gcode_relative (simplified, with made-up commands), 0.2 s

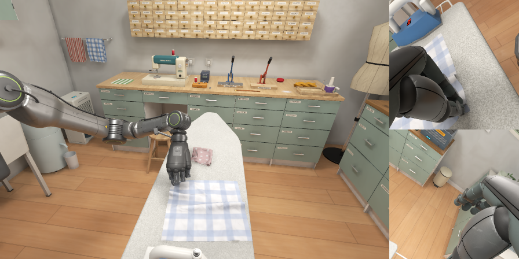R 708 44 1567, 0 0 -100, 100 0 0, 114, tips 18 -13 147, 25 124 148, 5 125 149, -15 125 145, -33 123 122. L 531 413 898, 0 1 -100, -13 99 1, 0, tips 17 -47 150, 20 -59 149, 8 -52 87, -11 -48 77, -25 -47 70. Camera 686 -170 1469, -11 87 -48, 99 14 1

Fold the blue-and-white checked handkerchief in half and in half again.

T1 G91 G1 X0.0 Y0.1 Z0.0
T2 G91 G1 X-0.4 Y-0.1 Z2.8 A0.0 B0.0 C0.0 S0.4
T2 M100 (thumb) 0.0 -5.8 -1.6
T2 M100 (index) 0.0 5.0 -2.9
T2 M100 (middle) 0.0 -0.1 -1.6
T2 M100 (ring) 0.0 0.0 -1.0
T2 M100 (little) 0.9 -1.0 -0.8
